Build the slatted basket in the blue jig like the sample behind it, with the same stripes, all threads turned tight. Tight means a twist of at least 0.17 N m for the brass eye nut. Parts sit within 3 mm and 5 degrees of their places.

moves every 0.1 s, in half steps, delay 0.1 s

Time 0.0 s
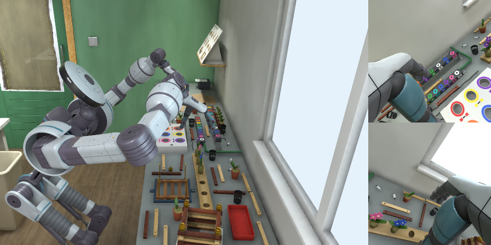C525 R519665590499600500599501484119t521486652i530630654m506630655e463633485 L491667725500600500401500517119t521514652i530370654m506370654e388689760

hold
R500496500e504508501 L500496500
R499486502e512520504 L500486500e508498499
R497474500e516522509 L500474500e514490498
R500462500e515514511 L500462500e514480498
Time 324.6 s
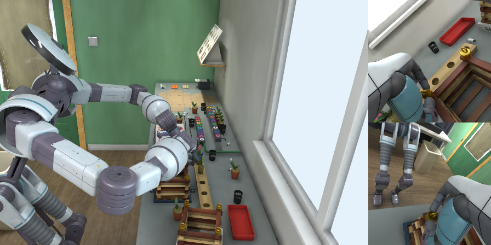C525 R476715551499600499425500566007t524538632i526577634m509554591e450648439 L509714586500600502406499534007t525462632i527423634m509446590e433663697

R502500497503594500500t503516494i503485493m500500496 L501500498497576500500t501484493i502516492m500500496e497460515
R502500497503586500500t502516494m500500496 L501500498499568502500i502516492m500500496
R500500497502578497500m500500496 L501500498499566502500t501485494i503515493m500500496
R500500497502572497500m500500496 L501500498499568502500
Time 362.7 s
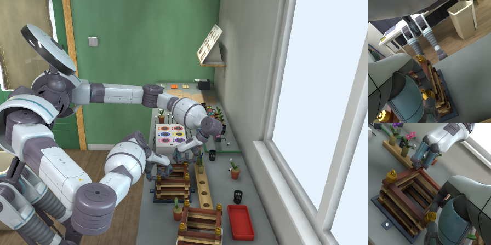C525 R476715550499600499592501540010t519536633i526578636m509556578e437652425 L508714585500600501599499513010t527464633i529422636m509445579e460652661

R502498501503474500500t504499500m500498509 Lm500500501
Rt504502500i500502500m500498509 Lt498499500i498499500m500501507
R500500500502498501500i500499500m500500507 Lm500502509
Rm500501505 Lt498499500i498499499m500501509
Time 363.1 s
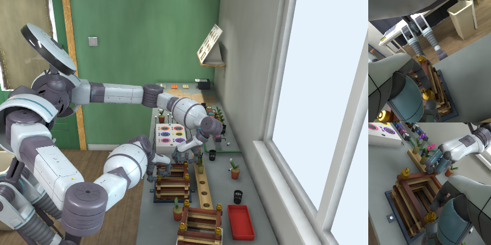C525 R476714550500600500580501560015t523533633i526583635m509553587e433649421 L508714585500600501599500513015t527467633i528418636m509446582e460652661

Lm500499506
Lt499500500i499500500m500499504
R500502500500502500500t500503500i500497501m500500501
R500504500500506500500t501504500i501496501
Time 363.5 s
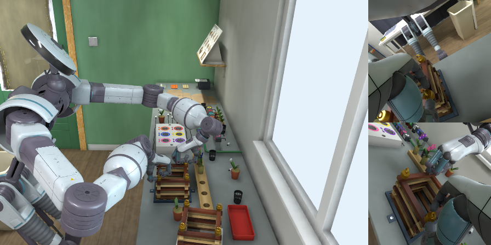C525 R476714550499600500580500560014t523534633i526582635m509554592e433649421 L508714585500600501599500513014t525466633i526418635m508446591e460652661

R500504500500508500500i501495500 Lm500500501
R500502500500506500500t501498500i501494500
Ri500498500
R499500502500502500500t501505497i501495497m500500498
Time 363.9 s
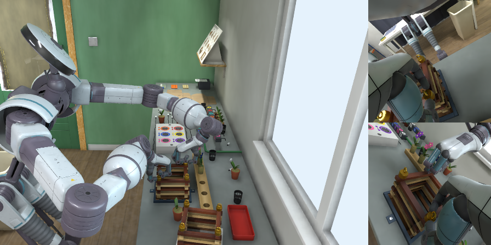C525 R476715550500600500583500556009t524536634i527577636m509554593e433650421 L508714585500600501599500513014t525466633i526418635m508446593e460652661

Rt501513495i502489494m500499496
R498500499500502500500t501511496i502491495 L500500500
R498500499500506500500t501507498i501493497m500500496
R500500500500510500500m500500496
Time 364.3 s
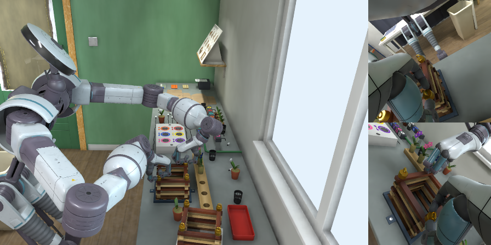C525 R476715550499600500583500555007t524537632i527576635m509553589e433650421 L508714585500600501599500513014t525466633i526418635m508446593e460652661

R500500500500522500500m500500496
R498500499500540500500i501492497m500500496
R498500499500554500500t501507497i501491496m500500496e532520534
R498500499500558500500t502509496i502490495m500500496
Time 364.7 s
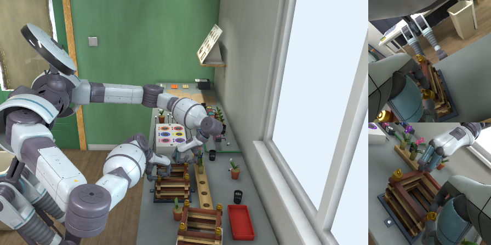C525 R476715550499600501592501540007t523538633i527576635m509554584e436652424 L508714585500600501599500513014t525466633i526418635m508446593e460652661

R498500499498560499500t503511496i502488495
R498502499497560500500t504513496i502487494m500501498e546526559
R498502499497552500500t504514494i502485492m500501498
R497502498497542500500t505516494i503483491m500502498
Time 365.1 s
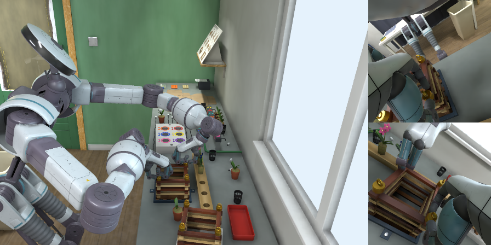C525 R476714550499600502600501499006t522538632i527576635m509554580e444657433 L508714585500600501599500513014t525466633i526418635m508446593e460652661

R497502498498528499500
hold
hold
hold
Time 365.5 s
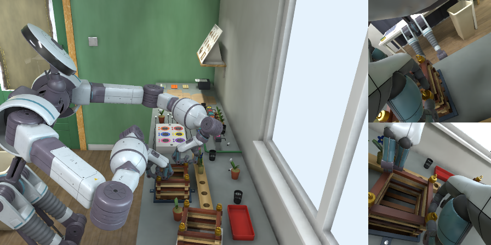C525 R476714550500600501598500478007t522538632i529576636m509556579e447661439 L508714585500600501599500513014t525466633i526418635m508446593e460652661

hold
Rt503508497i500491496 Lt499503500i499497500
R498502499t501500500i500499500 L500498500
Rt500499500i500501500 Lt500502500
hold
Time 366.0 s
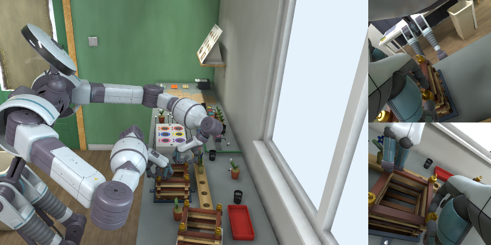C525 R476714550500600501598500478007t521538632i528576636m509556579e448661440 L508714585500600501599500513017t524468633i525416636m508446593e460652661

Rt500499500i500501500
Rt500498500i500501500 L500496500e500490503
Rt501494500i500505499m500500501 L500476500e504460505
Rt502491502i498509499m500499506 L500450500500496500500e504446508
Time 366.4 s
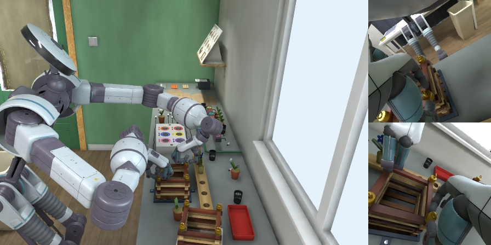C525 R476715550500600501598500478010t521536632i528578636m509556579e448661440 L508714585500600501599500513018t524468633i525415636m508446593e460651661

Rt502495501m500498509 L494432501500480500500e495454524
Rt502499500i498503500m500498509 L484434501500460500500e484472543
Rt501502500m500500507 L479456502500440500500e470488565
Ri499499500m500501505 L473484503497424500500e458514581
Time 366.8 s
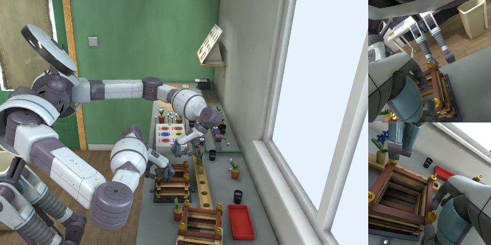C525 R476715549500600501598500478020t523529633i526586635m509554587e448661440 L507701584501600501596499527018t524469633i525415636m508446593e459642666

L472500504497416500500
Rm500500502 L473500503497414500500
R500498500 L472498502497414500500e437504590
R500494500 L468500499497414500500e433494588
